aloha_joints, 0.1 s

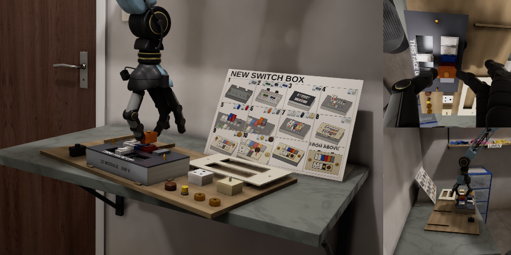R joints 34 38 7 106 -6 35 -11, 638 -310 118, 3 0 -100, 98 -22 3, 40, tips 0 -33 175, 30 95 176, 0 30 177, -30 95 177. Torso joints 529. Camera -355 -970 374, 86 46 -20, 48 -88 4
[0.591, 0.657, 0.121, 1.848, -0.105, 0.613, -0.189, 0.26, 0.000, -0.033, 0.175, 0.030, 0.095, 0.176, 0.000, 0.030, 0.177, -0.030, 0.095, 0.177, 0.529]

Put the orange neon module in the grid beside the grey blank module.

[0.612, 0.680, 0.117, 1.827, -0.109, 0.606, -0.212, 0.16, 0.000, -0.022, 0.173, 0.030, 0.095, 0.176, 0.000, 0.013, 0.172, -0.030, 0.094, 0.177, 0.529]
